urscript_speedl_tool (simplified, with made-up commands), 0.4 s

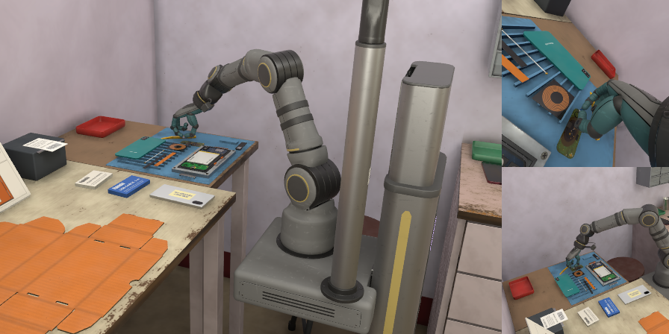R -179 562 1534, -4 100 -2, -94 -3 35, 0, tips 14 30 91, 15 46 92, 6 37 60. Base. Camera 581, 1 39 92, 100 -3 0

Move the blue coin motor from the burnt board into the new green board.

speedl(in_tool([0.145, -0.078, -0.005, 0.00, 0.00, 0.00]), a=5)
rq_move(255)
set_thumb([0.000, 0.000, 0.000])
set_index([0.000, 0.000, 0.000])
set_middle([0.000, 0.000, 0.000])
set_base([0.000, 0.000, 0.000])
